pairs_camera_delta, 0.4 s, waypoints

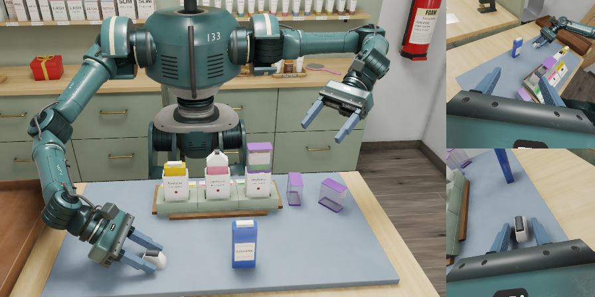R -148 231 781, 82 52 23, -10 53 -84, 44. L 224 -43 837, -63 75 -21, -67 -39 63, 80. Base. Camera 640, 0 -85 -52

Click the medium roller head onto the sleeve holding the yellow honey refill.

R: position x=+0 y=+0 z=+0 rotation rx=-0.3 ry=+0.0 rz=+0.0 grip=-43 | L: position x=+0 y=+0 z=+0 | base forward=+0 left=+0 turn_left=+0.0
